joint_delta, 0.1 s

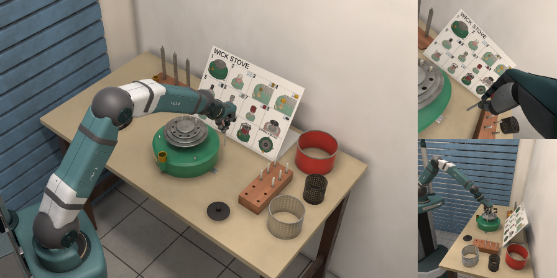R joints -16 35 91 14 0, 689 199 230, 6 1 -100, 96 28 6, 0, tips 15 37 124, 16 54 126, 7 45 64. Torso joints 667. Base. Camera -6 -870 1427, 36 61 -70, 86 -51 0

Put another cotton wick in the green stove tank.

R449499480521501500t501508498i501492497m500500500
